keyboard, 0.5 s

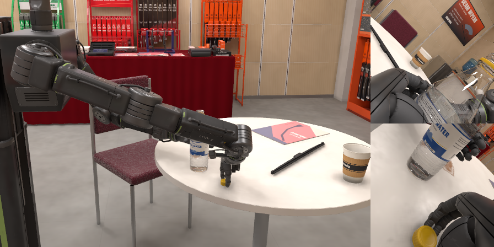R 138 540 1085, 0 100 0, -8 0 100, 25, tips 13 20 104, 20 58 105, 5 56 105, -8 36 47, -18 35 43. L 56 441 1196, 26 0 -97, -97 0 -26, 81, tips 13 11 103, 18 -89 104, 3 -90 105, -10 -90 102, -24 -88 86. Camera 552, 0 31 95, 100 -1 0

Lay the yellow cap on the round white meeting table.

R> x14 thumb -1 -11 3 index 1 5 1 middle 0 4 2 L> a3 w13
